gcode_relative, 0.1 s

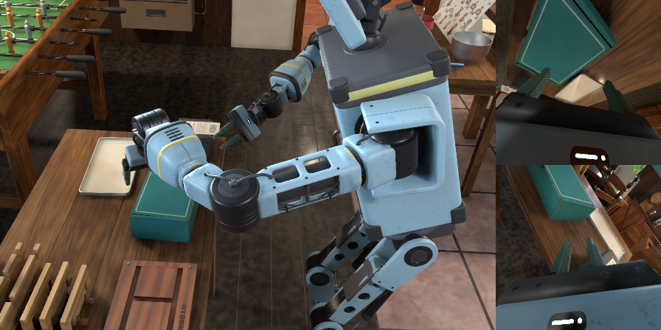R 423 -236 93, 75 55 -37, 60 -30 75, 30. L 593 55 168, 16 -34 -93, 90 44 -1, 100. Base. Camera 348 1144 1002, -1 -81 -59, -100 -2 4

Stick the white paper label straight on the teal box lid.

T1 G91 G1 X-7.0 Y-18.3 Z0.1 A-5.5 B-2.5 C-3.1 S29.7
